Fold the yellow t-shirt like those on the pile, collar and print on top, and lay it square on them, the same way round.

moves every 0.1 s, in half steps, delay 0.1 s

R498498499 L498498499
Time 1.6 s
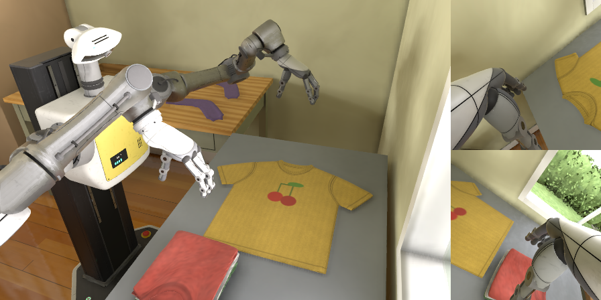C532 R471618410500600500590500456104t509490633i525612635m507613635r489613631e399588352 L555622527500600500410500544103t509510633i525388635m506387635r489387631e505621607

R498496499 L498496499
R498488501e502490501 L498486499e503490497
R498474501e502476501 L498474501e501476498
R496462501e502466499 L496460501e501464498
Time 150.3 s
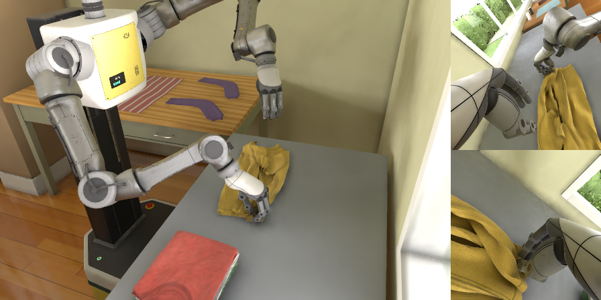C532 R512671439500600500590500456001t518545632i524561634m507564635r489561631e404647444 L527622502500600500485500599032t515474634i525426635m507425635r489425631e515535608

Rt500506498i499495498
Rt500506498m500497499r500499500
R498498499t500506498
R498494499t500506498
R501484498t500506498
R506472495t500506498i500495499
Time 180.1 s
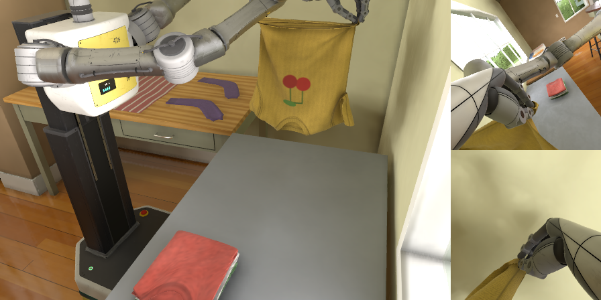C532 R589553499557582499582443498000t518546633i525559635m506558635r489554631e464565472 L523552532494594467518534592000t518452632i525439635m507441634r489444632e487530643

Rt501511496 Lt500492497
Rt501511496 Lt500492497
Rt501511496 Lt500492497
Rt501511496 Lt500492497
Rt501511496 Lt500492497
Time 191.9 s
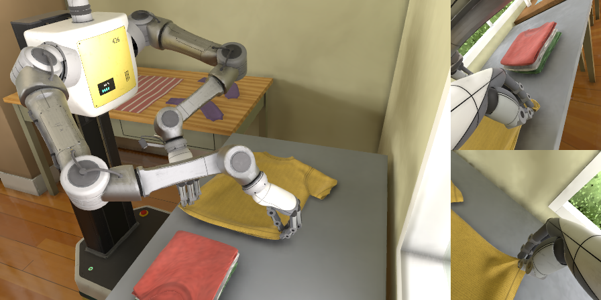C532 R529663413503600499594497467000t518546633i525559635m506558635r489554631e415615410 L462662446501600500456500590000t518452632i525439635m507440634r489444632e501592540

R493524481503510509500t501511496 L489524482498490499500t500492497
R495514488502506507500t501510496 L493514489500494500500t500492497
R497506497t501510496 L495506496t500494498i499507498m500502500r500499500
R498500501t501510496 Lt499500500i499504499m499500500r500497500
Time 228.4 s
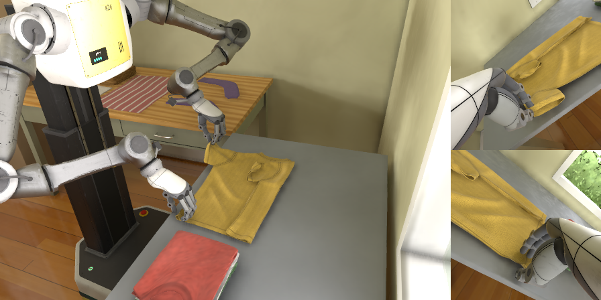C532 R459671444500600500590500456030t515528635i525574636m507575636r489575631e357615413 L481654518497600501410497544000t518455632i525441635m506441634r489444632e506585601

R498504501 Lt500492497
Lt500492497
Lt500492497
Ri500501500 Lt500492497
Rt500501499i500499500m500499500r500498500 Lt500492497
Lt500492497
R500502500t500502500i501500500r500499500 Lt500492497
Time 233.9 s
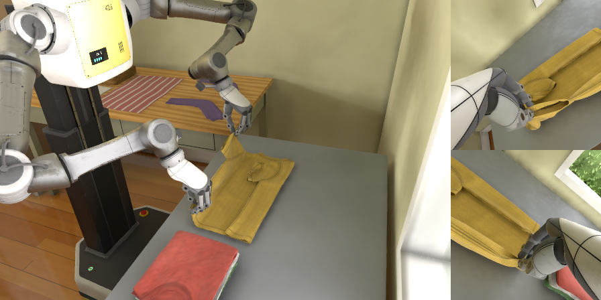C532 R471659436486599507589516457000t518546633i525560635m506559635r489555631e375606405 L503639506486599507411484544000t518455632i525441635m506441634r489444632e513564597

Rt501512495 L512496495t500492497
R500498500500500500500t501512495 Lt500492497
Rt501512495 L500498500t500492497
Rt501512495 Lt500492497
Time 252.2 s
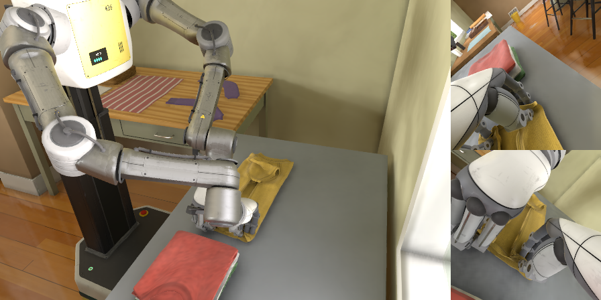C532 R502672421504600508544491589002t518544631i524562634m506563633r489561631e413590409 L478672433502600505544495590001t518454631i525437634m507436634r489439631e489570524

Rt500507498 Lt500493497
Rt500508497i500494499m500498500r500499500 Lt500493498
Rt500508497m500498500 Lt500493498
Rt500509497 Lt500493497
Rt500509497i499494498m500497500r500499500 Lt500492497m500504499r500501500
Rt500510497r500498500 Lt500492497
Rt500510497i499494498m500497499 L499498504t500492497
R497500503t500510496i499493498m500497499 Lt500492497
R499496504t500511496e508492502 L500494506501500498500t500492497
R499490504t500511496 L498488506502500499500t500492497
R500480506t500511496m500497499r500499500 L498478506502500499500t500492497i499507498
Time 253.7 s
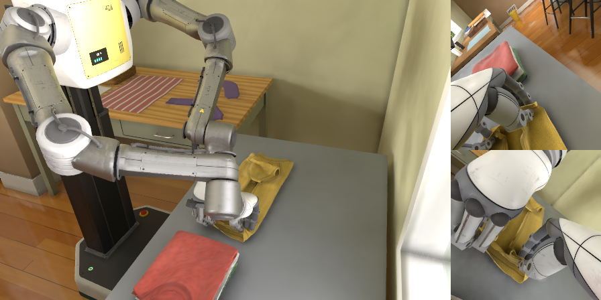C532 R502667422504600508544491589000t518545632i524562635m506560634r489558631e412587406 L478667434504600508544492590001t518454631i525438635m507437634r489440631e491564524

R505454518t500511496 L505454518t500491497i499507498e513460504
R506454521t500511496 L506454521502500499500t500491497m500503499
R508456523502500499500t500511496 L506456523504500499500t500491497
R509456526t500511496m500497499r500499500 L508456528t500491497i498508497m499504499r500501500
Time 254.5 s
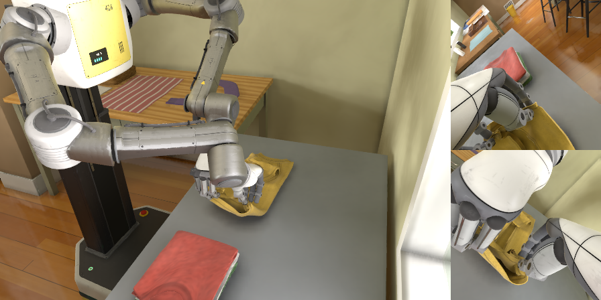C532 R506650430505599510544489589000t518545633i525562635m507559634r489557631e412579402 L482649442506599512543486589000t518454632i524438635m506438635r489442631e497545529

R511462533t501511496e517486505 L511462533499502502500t500490496e517472528
R510464535498500501500t501511496 L512462535498500501500t500490496e521476535
R512462535495500503500t501511496 L512464537495500503500t500490496e523482540
R514464536495500503500t501511496 L514466538493500504500t500490496e524486545
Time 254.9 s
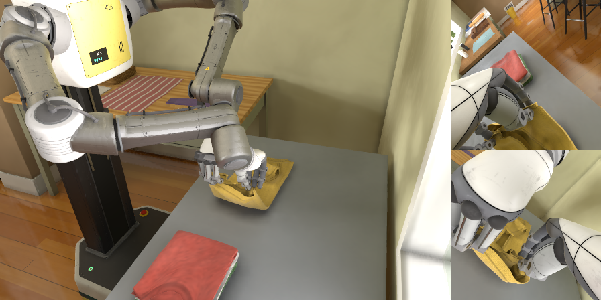C532 R509643435505599510544489589000t518545633i525562635m507559634r489557631e414576402 L485643447506599511544487589000t518454632i524438635m506438635r489442631e501537535

R516466538493500502500t501512496 L514466538493500504500t500490496
R515468540493500502500t501512496 L513470539493500504500t500490496
R515470540493500502500t501512496m500497499 L515472540493500504500t500490496
R516476543493500504500t501512495i499490497m500496499r500499500 L516476543490500505500t500490496
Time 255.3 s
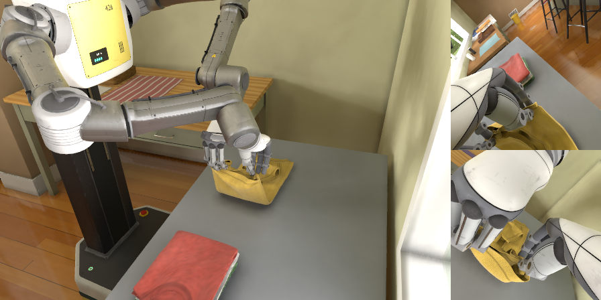C532 R513635443502600505544495590000t518545633i525562635m507559634r489557631e418571403 L488635455503600506544493590000t518454632i524438635m506438635r489442631e506531545

R516478543493500504500t501512495 L516480544490500505500t500490496
R518478543493500504500t501512495 L516482544490500505500t500490496e520508558
R518480543491500503500t501512495i498490496r499499500 L516482544490500505500t500490496
R516482543491500503500t501513495m499496498 L514484544490500505500t500490496
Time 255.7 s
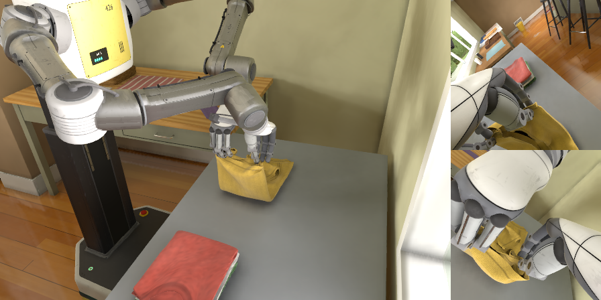C532 R517631451499600500544501590000t518545633i525561635m507559635r489556631e424568406 L492631463500600499544501590000t518454632i524438635m506438635r489442631e511530557

R514486542491500503500t501513495 L514486542490500505500t500490496
R514490536491500502500t501513495 L514490538491500503500t500490496
R512490531493500502500t501513495e532484524 L511492533491500503500t500490496
R508492523495500503500t501513495e523486520 L506494523493500504500t500490496
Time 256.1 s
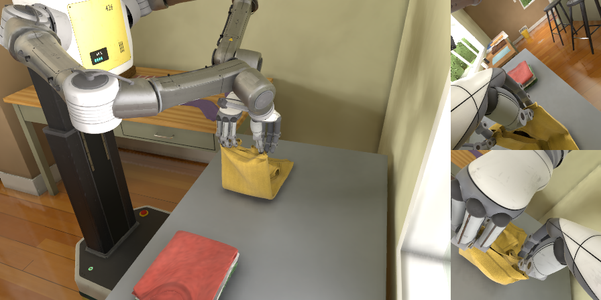C532 R520628458497600493544508589000t518545633i525561635m506558634r488555631e431565411 L496628470496600491544509589000t518454632i524438635m506438635r489442631e514533570

R505494518t501513495 L504496516t500490496
Rt501513495 L499498510t500490496
R499498504498500499500t501513495 L498498506500500500500t500490496
Rt501513495 Lt500490496
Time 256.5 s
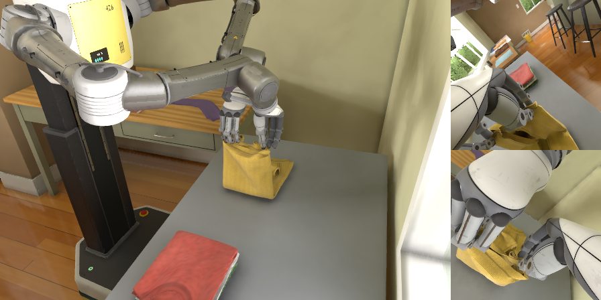C532 R522628462495599491544510589000t518545633i525561635m506558634r488555631e434563413 L498628474494599488544513589000t518454632i524438635m506438635r489442631e515536577

Rt501513495 Lt500491496
Rt501513495 L496498501t500491496
Rt501513495 Lt500490496
Rt501513495 Lt500490497
Rt501513495 Lt500490497
Rt501513495 L496498499t500490496
R496498499t501513495 L494500498t500490496i499509497m500504498r500501500
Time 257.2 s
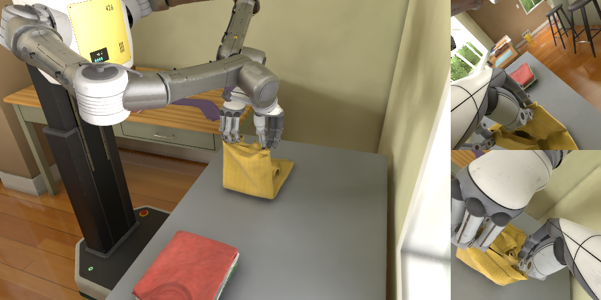C532 R522628462495599490544511589000t518545633i525561635m506558634r488555631e434563414 L498628474494599488544513589000t518454632i524438635m506438635r489442631e515536577

Rt501513495 Lt500490496
Rt501513495 Lt500490496
Rt501513495 Lt500490497
Rt501513495 Lt500490497
Rt501513495 Lt500490496
R499498502t501513495 L498498501498500499500t500490496i499510497m500505499
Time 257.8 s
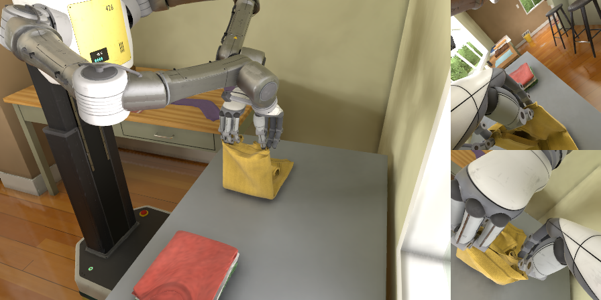C532 R522628462495599490544511589000t518545633i525561635m506558634r488555631e434563413 L498628474494599488544513589000t518454633i525438635m506438635r489443631e515536577

R499498504t501513495 L499498504t500490496r500501500
R501498511498500501500t501513495 L501498511498500501500t500490496
R505500518t501513495 L503500518497500503500t501489496
R510502528495500503500t501513495 L506502527495500503500t501488496i498510497m500505498r500501500
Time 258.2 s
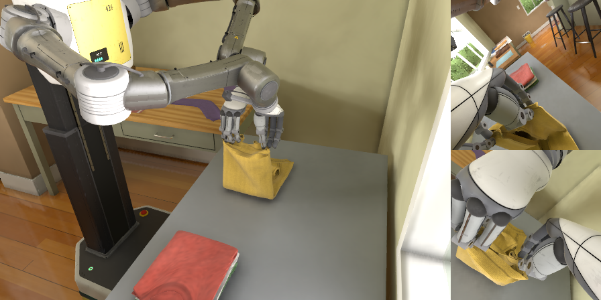C532 R522628463495599489544512589000t518545633i525561635m506558634r488555631e435563414 L498628475493599487544515589000t518454633i525439635m506439635r489443631e515537578

R512504535495498503500t501513495 L512504535491500503500t501488496
R515506540493500502500t501513495 L514508542491500503500t501488495i498510496e500544556
R518508545493500502500t501513495 L518510545490500505500t501487495i498511496m500505498r500501500e497550560
R518510545493500502500t501513495 L518512543490500505500t501487495e493556556
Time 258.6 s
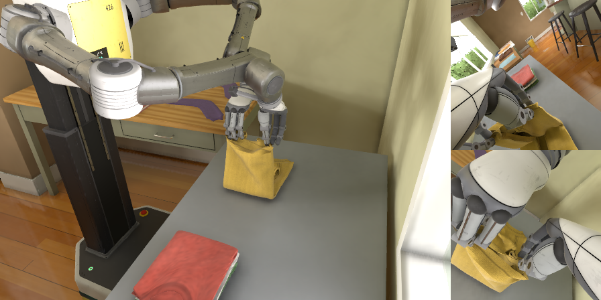C532 R526629470493599485544516589000t518545633i525561635m506558634r488555631e440563419 L501629482491598481543521588000t518454633i525439636m506439635r489444631e516543588

R516514544495500503500t501513495 L516516543490500505500t501487495e490562560
R516516543495500503500t501513495 L517516541491500503500t501487495
R515518540496500501500t501513495 L515518540491500503500t501487495
R516518538496500501500t501513495 L515518540491500503500t501487495
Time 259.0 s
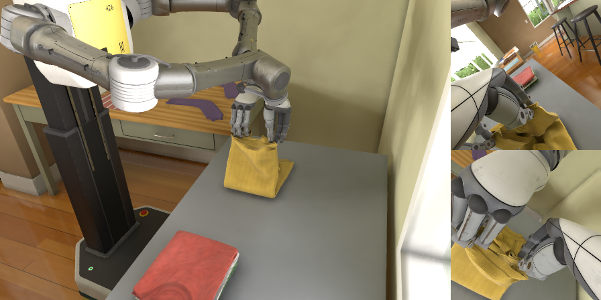C532 R530633479490598482543521588000t518545633i525561635m506558634r488555631e446564428 L506632490487596474542529586000t518454633i525439636m506439635r489445631e514553601

R514524538496500501500t501513495 L513524539493500504500t501487495
R514528538496500501500t501513495 L514528536493500504500t501487495
R512532535t501513495 L514532536493500504500t501487495
R513534533496500499500t501513495 L515534534493500504500t501487495
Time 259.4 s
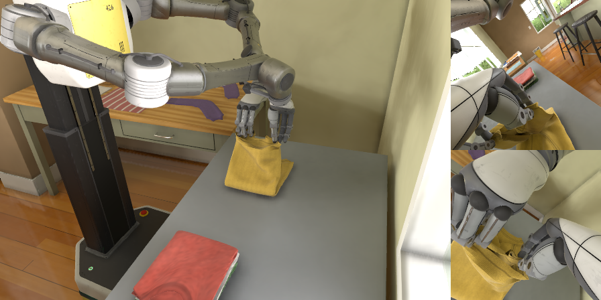C532 R533637485489597479543524587000t518545633i525561635m506558634r488555631e451566438 L509637497485594469542535584000t518454633i525439636m506439635r489445631e511564611

R512536531t501513495 L512534531493500504500t501487495
R510536530498500499500t501513495 L510536528495500503500t501487495e484540512
R508536528498500501500t501513495 L510536528495500503500t501487495e485536508
R508536523t501513495 L510536524t501487495
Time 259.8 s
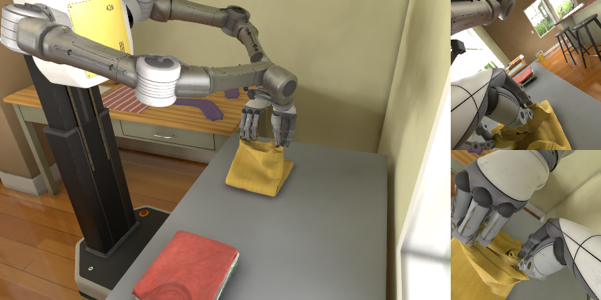C532 R537646493488597477543526587000t518545633i525561635m506558634r488555631e455570448 L512645504482591464540540582000t518454633i525439636m506439635r489445631e507573616

R506538523t501513495 L508540523498500501500t501487495
R506540521t501513495 L508540521t501487495
R505542518498500499500t501513495 L507540519498500501500t501487495
R504538516t501513495 L506536516t501487495
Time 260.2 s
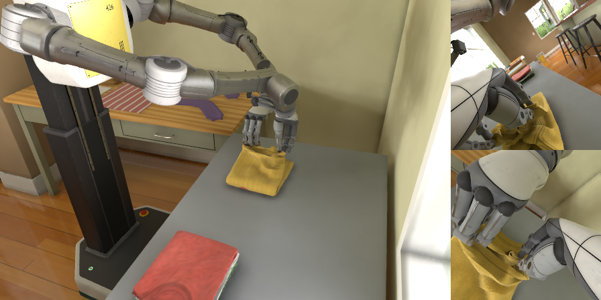C532 R540655497488596476542527587000t518545633i525561635m506558634r488555631e457575459 L515654509481590462540543581000t518454633i525439636m506439635r489445631e504580618

R502534513t501513495e509506567 L502534513t501487495
R499524510t501513495e509498559 L502524509t501487495
R498516506t501513495e505498552 L498518506t501487495
R496506501t501513495 L499510502t501487495
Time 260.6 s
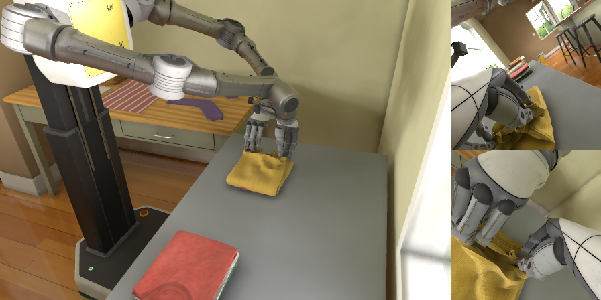C532 R541662500488596476542527586000t518545633i525561635m506558634r488555631e458576470 L516660512480590461540544581000t518454633i525439636m506439635r489445631e501586618

R494502500t501513495 Lt501487495
Rt501513495 L498498499t501487495
Rt501513495 Lt501487495
Rt501513495 Lt501487495
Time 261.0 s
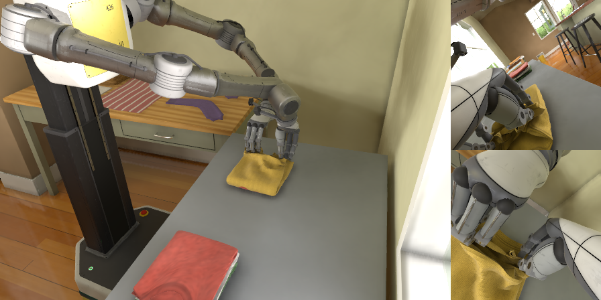C532 R541663500488596476542527586000t518545633i525561635m506558634r488555631e459576474 L516661512480590461540543581000t518454633i525439636m506439635r489445631e501587617

Rt501513495 Lt501487495
Rt501513495 L498498499498500499500t501487495
Rt501513495 Lt501487495
Rt501513495 L496498499500500500500t501487495
Rt501513495 L496498499502500499500t501487495
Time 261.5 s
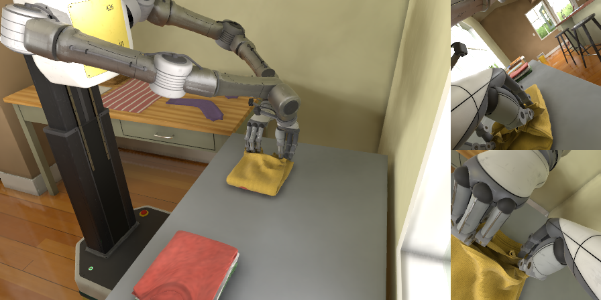C532 R541663500488596475542527586000t518545633i525561635m506558634r488555631e459577474 L516662512481590460540544580000t518454633i525439636m506439635r489445631e501587618

R492496498502500499500t501511496i498491497m500498499 L498498499507500498500t501489496i498510496
R492496498507500496500t500505498i499495498m501500500r500503500 L498498499510500495500t500496499i499506498m500503499r500497500
R492496500510500495500t499495501i500501500m501505501r500508500 L498498499512500493500t499505501i500500499m500498500r500492500e516474490
R492496500510500495500t499492501i500502500m500506501r500509500 L498500499514500494500t499508502i500497500m500497500r500491500
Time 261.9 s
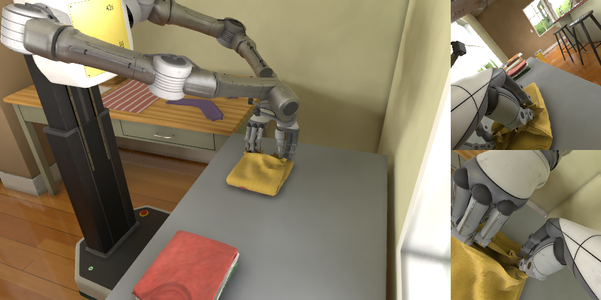C532 R541663500489597477542525587000t518545633i525561635m506558634r488556631e458577471 L516662512482592464540540582000t518455633i525439636m506439636r489445631e502585617

R493498502509500497500t499492501i500503500m500506501 L498498499514500494500t499508501
R497498503509500497500t499493501i500504501m500504501r500505500 L499498504512500493500t499507500i500495500m500496500r500495500
R496496505510500495500t499497500i500503500 L500498506512500493500t500503500i500498500m500498500r500498500
R496496505510500495500t499497500i500503500m500503500r501503500 L500498506512500493500t499503500i500497500m500496500r500496500
